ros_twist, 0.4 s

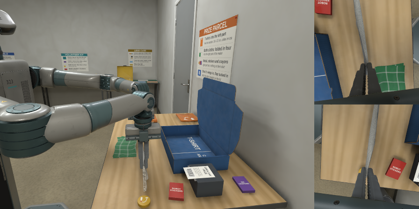R 688 -272 895, 1 0 -100, 100 0 1, 6. L 691 -50 893, 1 0 -100, -100 0 -1, 6. Base. Camera 655 -872 1302, 13 96 -26, 99 -14 1

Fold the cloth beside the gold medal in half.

right_twist: {linear: {x: 0.070, y: -0.001, z: 0.020}, angular: {x: 0.00, y: -0.26, z: 0.01}}
right_gripper: {position: 0.007}
left_twist: {linear: {x: 0.067, y: 0.001, z: 0.023}, angular: {x: -0.01, y: -0.28, z: 0.01}}
left_gripper: {position: 0.000}
cmd_vel: {linear: {x: 0.000, y: 0.000}, angular: {z: 0.000}}
